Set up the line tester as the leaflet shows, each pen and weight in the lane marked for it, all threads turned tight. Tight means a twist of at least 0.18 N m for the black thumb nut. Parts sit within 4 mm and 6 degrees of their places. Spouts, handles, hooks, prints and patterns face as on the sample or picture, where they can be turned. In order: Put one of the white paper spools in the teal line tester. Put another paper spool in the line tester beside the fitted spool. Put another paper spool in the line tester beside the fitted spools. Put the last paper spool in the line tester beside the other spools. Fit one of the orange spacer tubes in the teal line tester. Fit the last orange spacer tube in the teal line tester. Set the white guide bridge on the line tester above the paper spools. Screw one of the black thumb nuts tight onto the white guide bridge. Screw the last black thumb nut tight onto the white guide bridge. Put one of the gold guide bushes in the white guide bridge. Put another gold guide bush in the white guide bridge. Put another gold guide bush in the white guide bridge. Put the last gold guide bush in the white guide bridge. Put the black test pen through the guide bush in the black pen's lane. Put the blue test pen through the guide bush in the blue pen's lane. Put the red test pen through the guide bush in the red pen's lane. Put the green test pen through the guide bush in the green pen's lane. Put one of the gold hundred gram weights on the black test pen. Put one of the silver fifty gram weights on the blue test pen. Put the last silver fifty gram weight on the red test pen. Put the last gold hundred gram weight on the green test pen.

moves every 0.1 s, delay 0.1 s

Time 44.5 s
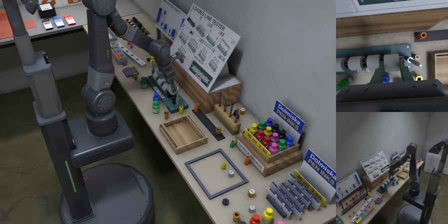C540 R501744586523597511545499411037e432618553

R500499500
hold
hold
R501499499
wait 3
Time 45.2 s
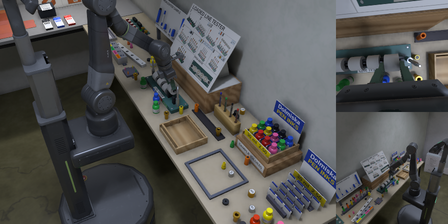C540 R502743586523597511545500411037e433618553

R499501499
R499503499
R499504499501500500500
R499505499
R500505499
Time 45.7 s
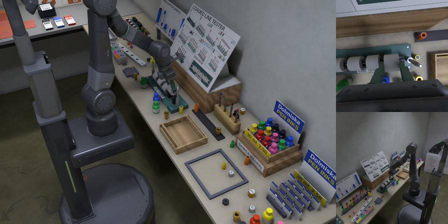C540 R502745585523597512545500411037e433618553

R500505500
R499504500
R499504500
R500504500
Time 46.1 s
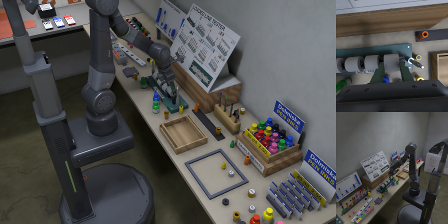C540 R502747585523597512545500411037e435618555

R500505500
R500505499
R500505499
R500504500
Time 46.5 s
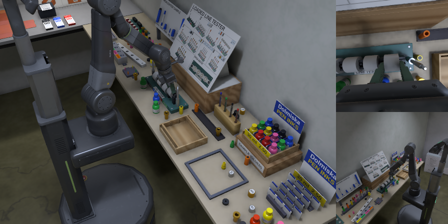C540 R502749585523597512545500411037e437619556

R499504500
R499504500
R500505500
R500505500
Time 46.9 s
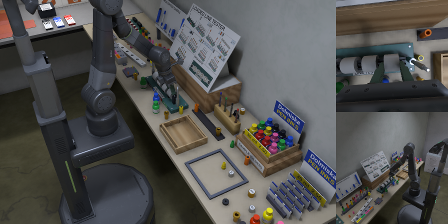C540 R502751585523596512545500411037e438619558

R500504499
R500503499
hold
hold
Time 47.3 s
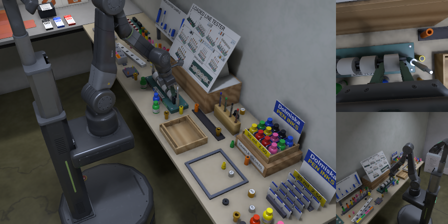C540 R502753585523596512545500411037e440620559

R499501500500500500508
hold
hold
hold
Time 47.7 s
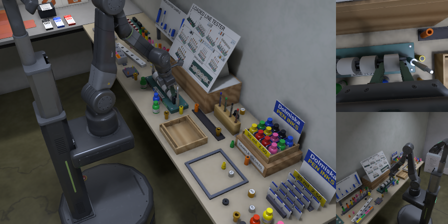C540 R502753585524596512545500411043e440620559

R500498500
R500491500
R500482501
R496471509
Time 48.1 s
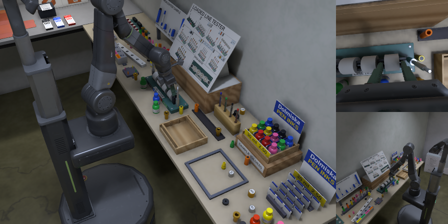C540 R502751585523596512545500411045e439620558

R493465520
R488469535
R485477548
R483486555
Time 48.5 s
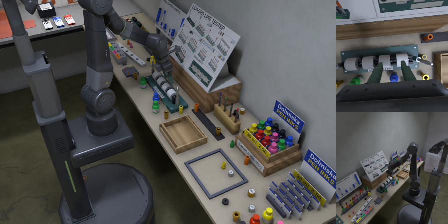C540 R498738596524596512545500411045e429617552

R482493556500500501500
R482498557
R482500558
R484501558500500501500
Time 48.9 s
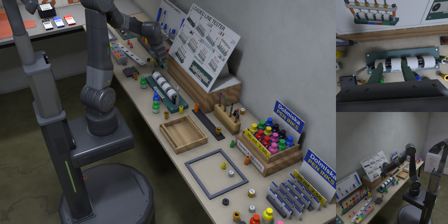C540 R490735621523597511545500411045e430618560

R486502558
R488502559
R490501559501500501500
R492501559500500502500
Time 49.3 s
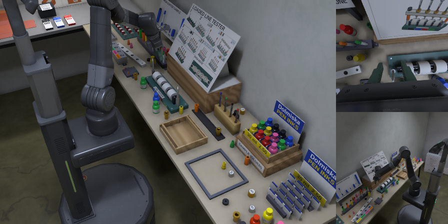C540 R485736646522597511545500410045e432623576

R494501558
R496501559
R498500558
R499500558500500501500
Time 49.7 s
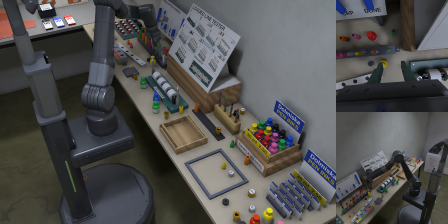C540 R482736672521597510544500410045e434631593

R500500558
R501502559
R502504558501499501500
R502508558
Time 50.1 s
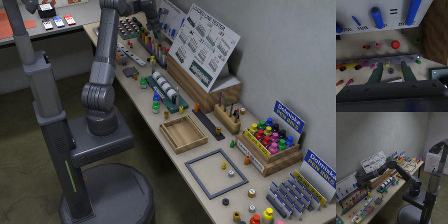C540 R482737698520598509544499410045e435644611

R502513556
R501521549
R501526538
R501525523
